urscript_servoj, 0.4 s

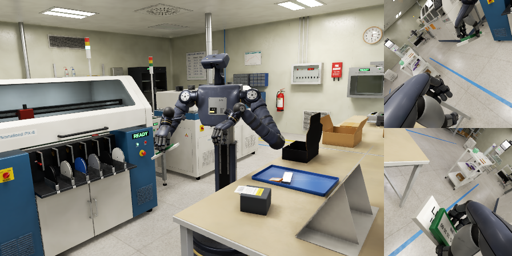R joints 22 28 -15 128 23 -105 29, 484 -222 1011, -1 0 -100, 100 0 -1, 50, tips 15 15 124, 21 83 125, 4 79 125, -13 74 121, -27 88 110. L joints 30 30 -28 135 46 -91 14, 428 82 1048, 10 -9 -99, -70 70 -13, 30, tips 15 -24 124, 21 -69 125, 4 -70 125, -12 -69 122, -28 -72 109. Torso joints 762. Base. Camera 1918 446 1428, -93 -32 -19, -32 95 -3
servoj([0.3892, 0.4934, -0.2557, 2.2395, 0.4056, -1.8271, 0.4996]) # right
rq_move(121) # right
set_thumb([0.015, 0.015, 0.124]) # right
set_index([0.021, 0.083, 0.125]) # right
set_middle([0.004, 0.079, 0.125]) # right
set_ring([-0.013, 0.074, 0.121]) # right
set_little([-0.027, 0.088, 0.110]) # right
servoj([0.5229, 0.5302, -0.4942, 2.3609, 0.8104, -1.5853, 0.2388]) # left
rq_move(175) # left
set_thumb([0.015, -0.024, 0.124]) # left
set_index([0.021, -0.069, 0.125]) # left
set_middle([0.004, -0.070, 0.125]) # left
set_ring([-0.012, -0.069, 0.122]) # left
set_little([-0.028, -0.072, 0.109]) # left
set_torso([0.762])
set_base([0.000, 0.000, 0.0000])

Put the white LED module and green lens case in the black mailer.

servoj([0.3897, 0.4934, -0.2557, 2.2402, 0.4058, -1.8280, 0.4998]) # right
rq_move(160) # right
set_thumb([0.017, 0.040, 0.120]) # right
set_index([0.020, 0.065, 0.122]) # right
set_middle([0.004, 0.074, 0.124]) # right
set_ring([-0.013, 0.073, 0.121]) # right
set_little([-0.027, 0.089, 0.110]) # right
rq_move(176) # left
set_ring([-0.012, -0.070, 0.121]) # left
set_base([-0.018, 0.000, 0.0000])
